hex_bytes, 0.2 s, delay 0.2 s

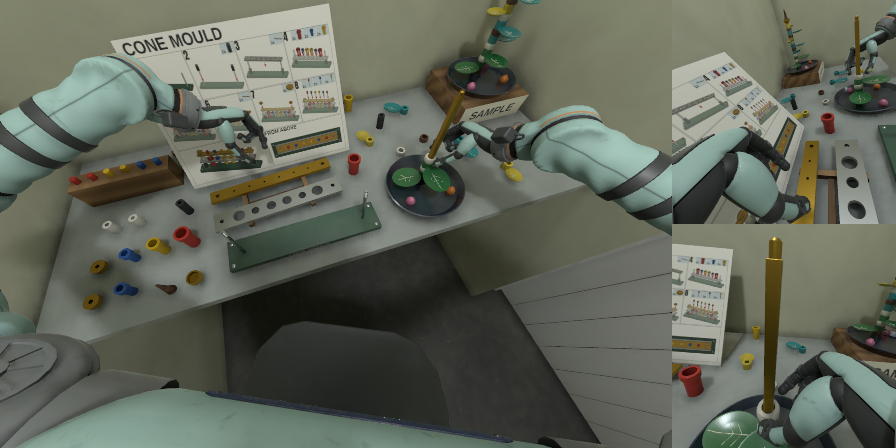R 210 370 361, -64 77 3, 4 -1 100, 20, tips 13 17 104, 13 63 106, 5 36 61. L -174 336 344, 36 91 -22, -52 0 -85, 21, tips 13 -16 105, 13 -62 105, 5 -37 62. Base. Camera 465, -2 89 46, 100 3 0

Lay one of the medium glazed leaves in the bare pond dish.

6A695373E681760986C0E800800800800800800800800800800800800800800800BEA800800800800800800800800800800800800
